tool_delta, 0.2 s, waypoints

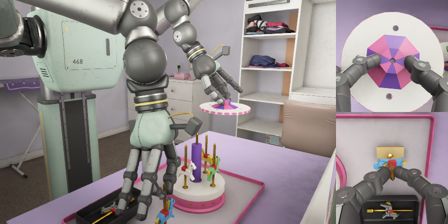R -6 240 407, 15 98 -14, -56 -4 -83, 2, tips 0 -11 145, 23 92 138, 0 9 146, -23 89 140. L 169 130 730, 50 81 -30, -58 5 -81, 26, tips 0 24 145, 23 -89 140, 0 -20 146, -23 -77 145. Camera 373, 0 23 97, 100 0 0

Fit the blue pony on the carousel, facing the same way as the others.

R495492465500497521498t500508497i500493504m500487495r500502498 L500499500500500500486t500491497i500500500m500514495r500500500
